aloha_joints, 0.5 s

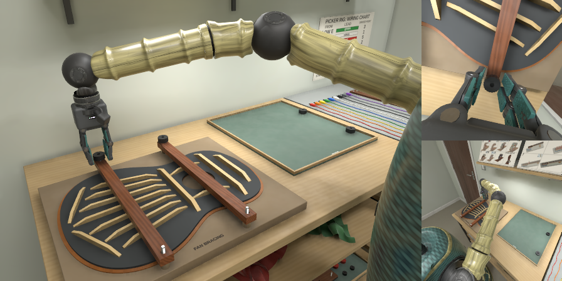R joints 107 -8 67 55 -62 -80 -109, 849 261 83, 0 0 -100, 24 97 0, 38. Torso joints 493. Base. Camera 63 554 501, 66 -60 -45, -68 -73 -2
[1.869, -0.132, 1.174, 0.967, -1.077, -1.404, -1.907, 0.34, 0.493, 0.000, 0.000, 0.000]

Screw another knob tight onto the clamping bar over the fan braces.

[1.898, -0.145, 1.117, 0.965, -1.012, -1.378, -1.683, 0.00, 0.492, 0.000, 0.000, 0.000]
